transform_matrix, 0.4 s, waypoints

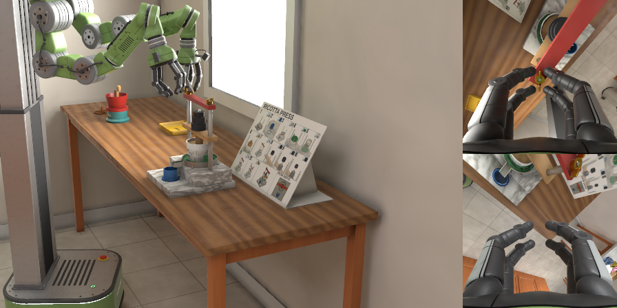R 514 -418 1132, 30 -16 -94, 91 -26 33, 18, tips 18 -17 147, 18 17 146, -18 17 147, -18 -17 146. L 555 -171 1093, -1 0 -100, -57 -82 0, 11, tips 18 13 146, 18 -14 146, -18 -14 146, -18 14 146. Base. Camera 641 -2425 1540, 3 95 -30, 100 -3 0
right matrix: 0.297 0.906 0.302 0.514 0.953 -0.260 -0.156 -0.418 -0.063 0.334 -0.940 1.132; gripper: 0.018; thumb: 0.018 -0.017 0.147; index: 0.018 0.017 0.146; middle: -0.018 0.017 0.147; ring: -0.018 -0.017 0.146
left matrix: 0.824 -0.566 -0.006 0.555 -0.566 -0.824 0.002 -0.171 -0.006 0.002 -1.000 1.093; gripper: 0.011; thumb: 0.018 0.013 0.146; index: 0.018 -0.014 0.146; middle: -0.018 -0.014 0.146; ring: -0.018 0.014 0.146
base: 0.000 0.000 0.000

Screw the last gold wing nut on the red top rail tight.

right matrix: 0.297 0.905 0.303 0.514 0.953 -0.261 -0.155 -0.418 -0.061 0.335 -0.940 1.132; thumb: 0.019 -0.017 0.147; index: 0.018 0.016 0.146; ring: -0.018 -0.016 0.146
left matrix: 0.821 -0.571 -0.005 0.555 -0.571 -0.821 0.002 -0.171 -0.005 0.001 -1.000 1.088; gripper: 0.000; thumb: 0.018 0.007 0.146; index: 0.018 -0.008 0.146; middle: -0.018 -0.008 0.146; ring: -0.018 0.006 0.146
